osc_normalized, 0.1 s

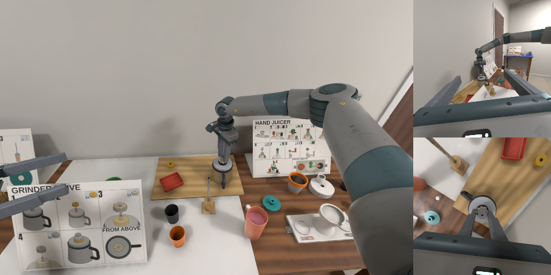R 697 -323 151, 0 -1 -100, 99 15 -1, 35. L 540 198 401, 24 -97 -9, -97 -25 7, 128. Base. Camera 138 -31 727, 75 -28 -59, -35 -94 0

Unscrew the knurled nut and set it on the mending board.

[0.002, 0.001, 0.000, -0.004, -0.004, -0.327, 0.45, 0.000, 0.000, 0.000, 0.000, 0.000, 0.000, -1.00, 0.000, 0.000, 0.000]
